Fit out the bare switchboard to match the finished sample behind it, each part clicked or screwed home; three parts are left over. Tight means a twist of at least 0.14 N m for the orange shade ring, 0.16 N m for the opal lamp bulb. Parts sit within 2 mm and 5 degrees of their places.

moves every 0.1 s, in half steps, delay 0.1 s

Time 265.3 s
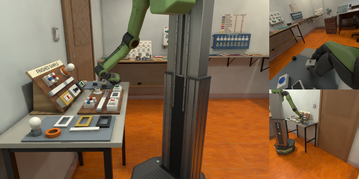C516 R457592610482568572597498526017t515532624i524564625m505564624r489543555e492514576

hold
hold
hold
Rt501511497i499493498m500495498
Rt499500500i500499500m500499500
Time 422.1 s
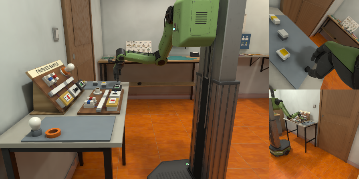C516 R464587607500600500472500596030t515525624i524569626m506569625r490540566e544546599

R502540499500478500500
R502534499500482500500
R502524499500488500500
R499512498
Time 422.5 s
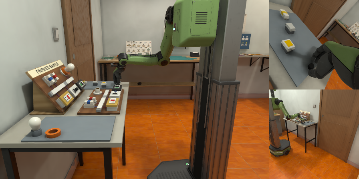C516 R464594607501600500458500591030t515525624i524569626m506569625r490540566e548547599

hold
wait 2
Rt500506500i500494500m500496500
hold
Rt500506500i500494500m500495500
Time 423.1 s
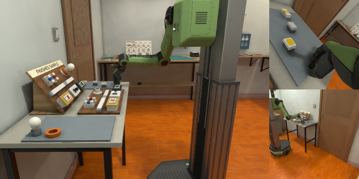C516 R464595607500600500457500590027t515526624i524568626m506569625r490540566e549547599

Rt500505500i500494500m500495500
Rt500504500i500494500m500495500
Rt500504500i500494500m500495500
Rt500499499i499499499m500495500
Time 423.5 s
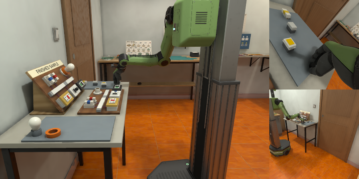C516 R464595607500600500457500590014t515532625i524561626m506562625r490540566e549547599

Rt501502499i499496499m500499500
Rt501509498i499495499m500499499r500500499
Rt502515496i499493498m500497498r500500497
Rt502517495i498491497m500495497
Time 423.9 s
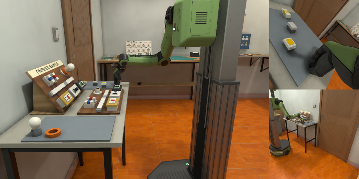C516 R464595607500600500457500590013t515532624i524559626m506560625r490540566e549547599

Rm499494497r500500497
R499482498503500501500r500500497
R499452498506500501500i498490497
R498426494509500499500m500495498r500500497
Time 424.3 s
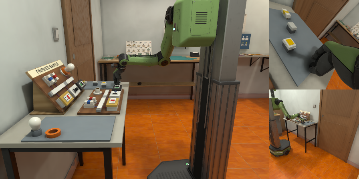C516 R464594607500600500457500590010t514534624i524559626m506559624r490540562e548546599

R497414492509500499500
R495420475508490497500r500501497
R492442442503470493500
R492466414497454492500
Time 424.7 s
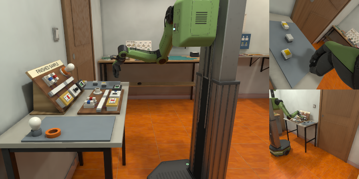C516 R464577604501600507454494589010t514534624i524559626m506559624r490540559e545544602

R493486398494446492500r500501498
R495498390494442492500
R497500386494440495500
R500500379493440497500t502513496r500502499
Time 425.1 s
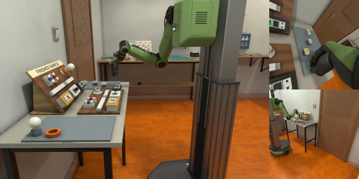C516 R463572584505600505424500565009t514535624i524558626m506559624r490542556e544550592

R505502376493440497500
R508502373493440500500
R513502370494440502500
R517504372492444503500
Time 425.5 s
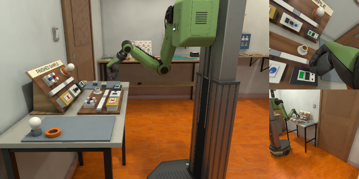C516 R463572558504600503403503525009t514535624i524558626m506559624r490544555e546559572

R522508376493448505500
R519522400493458505500
R513542438497476502500
R507544471498490501500
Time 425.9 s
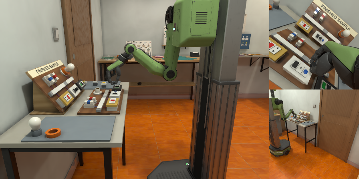C516 R467574533501600500401501487009t514535624i524558626m506559624r490544555e552563549

R503524491
hold
R501500497
hold
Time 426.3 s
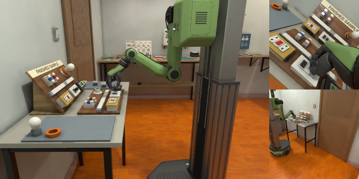C516 R468580529500600499402500482009t514535624i524558626m506559624r490544555e556563546

R500500500500500500500
R500502500
R503506501496506498500
R507510500495510496500
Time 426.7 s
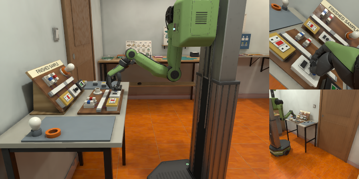C516 R468581529500600499402500483009t514535624i524558626m506559624r490544555e556563546

R506510501496506498500
R502510499
R500508500
R500506500
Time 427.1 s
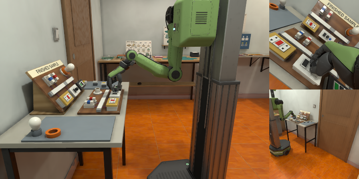C516 R469583529502600496401501487009t514535624i524558626m506559624r490544555e558563546

R500504500
R500504500
R500504500
hold
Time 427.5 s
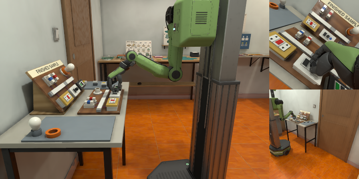C516 R469584529502600496401501487009t514535624i524558626m506559624r490544555e558563547

R500502500
hold
hold
R500504500
R500506500
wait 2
R498504501t501514496i498491496m500496499
R498502501
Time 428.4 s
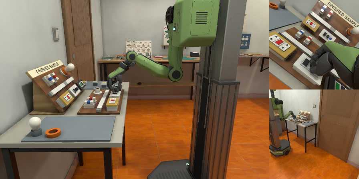C516 R469584529501600496401501487009t514534624i524558626m506559624r490544555e558563547

R497502502
R498502504500502500500
R497502502
R497502499500500500500
